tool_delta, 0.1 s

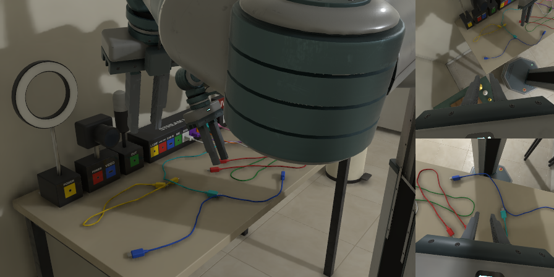R 34 580 1146, 34 91 -23, -57 0 -82, 33. L -106 263 656, -15 94 30, 89 0 45, 28. Base. Camera 1425, 0 41 91, 100 0 0

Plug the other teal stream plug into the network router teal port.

R511561511509498480500 L500500500500500500500 B500500500
